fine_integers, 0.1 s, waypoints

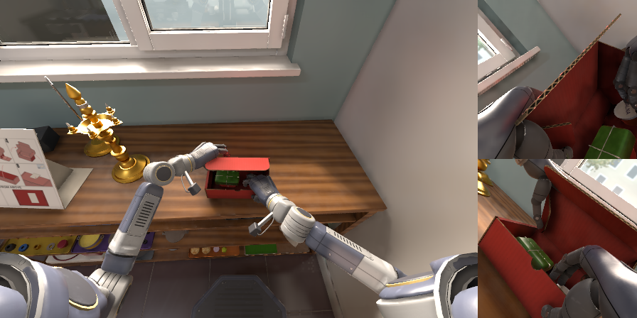R 442 -43 57, 44 23 -87, 77 40 50, 36, tips 15 19 125, 24 69 126, 6 70 125, -10 40 66, -21 39 60. L 530 67 116, 39 -38 -84, -59 60 -54, 40, tips 14 -18 124, 24 -76 125, 6 -72 125, -10 -41 61, -21 -40 55. Base. Head 0 50. Camera 110 0 632, 64 0 -77, 0 -100 0
44228,-4265,5749,14467,24003,6406,3582,1486,1871,12461,2410,6913,12553,626,6994,12528,-978,3986,6575,-2107,3933,5984,53045,6676,11615,-10682,26038,-7564,4033,1426,-1848,12416,2365,-7557,12524,616,-7203,12508,-965,-4089,6100,-2101,-4039,5499,0,0,0,6,8724

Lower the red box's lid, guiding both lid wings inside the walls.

43617,-4266,5698,14462,24004,6406,2676,1441,1857,12449,2412,5906,12558,625,6145,12531,-984,3992,6645,-2173,3914,5912,52997,6678,11549,-10553,26108,-7636,4035,1525,-1897,12415,2362,-7425,12491,615,-7264,12480,-965,-4089,6249,-2109,-3938,5715,-2,-52,-5,-28,8661
